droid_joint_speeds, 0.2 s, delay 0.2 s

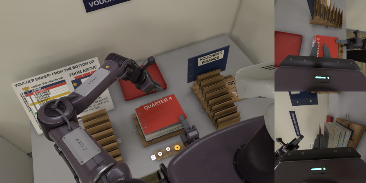R joints -18 13 -50 88 54 19 -78, 422 -79 108, 100 0 -1, -1 -6 -100, 1. L joints 87 28 -101 80 -48 24 -119, 544 -14 233, -5 -61 -79, -100 -2 8, 16. Torso joints 830. Base. Camera 6 198 1034, 56 -12 -82, -33 -94 -9

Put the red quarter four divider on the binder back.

[0.00, -0.01, 0.01, -0.03, 0.00, 0.02, 0.02, 1.00, -0.09, -0.63, 0.11, -0.89, 0.16, 0.44, 0.05, 0.85, 0.000, 0.000, 0.000, 0.00]
